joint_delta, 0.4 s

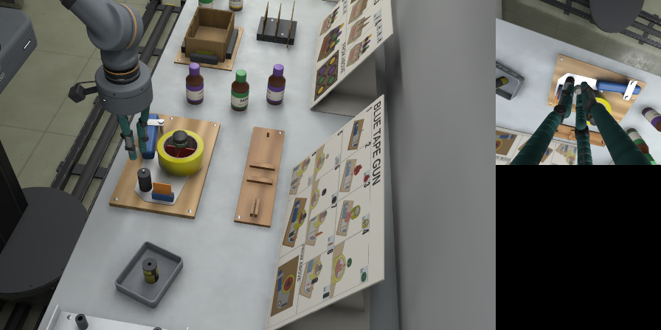R joints 46 -38 23 107 -15 58 -85, 512 -158 116, 0 0 -100, -87 49 0, 17. Torso joints 746. Camera 816 -859 899, -6 67 -74, 99 15 6

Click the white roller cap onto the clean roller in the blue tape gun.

R493528537437489529472483
